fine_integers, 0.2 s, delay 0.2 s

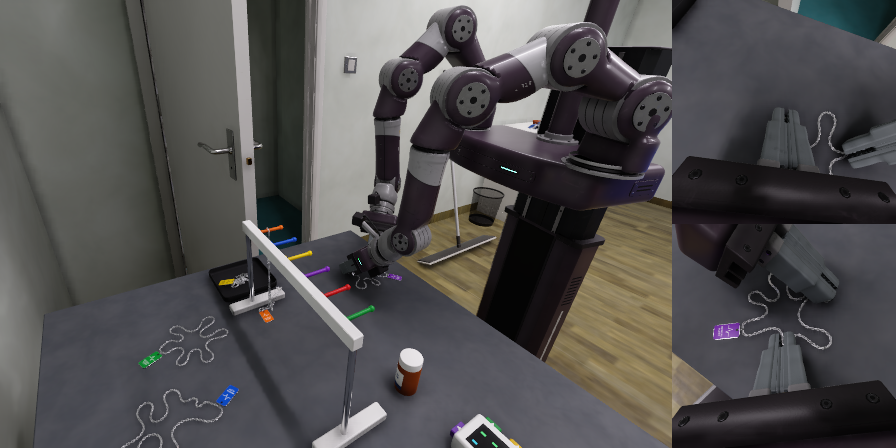R 369 -83 818, 43 57 -70, 80 -60 0, 3. L 448 -61 818, 30 -66 -69, -91 -41 0, 3. Base. Camera 752 590 1292, -34 -83 -44, -93 35 6
36943,-8266,81839,-23402,-11703,-9790,271,44801,-6109,81841,21403,-13847,9191,293,0,0,0

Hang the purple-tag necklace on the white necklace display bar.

37038,-8299,82152,-23399,-11707,-9779,376,44758,-6158,82147,21401,-13839,9120,427,5,-1,1
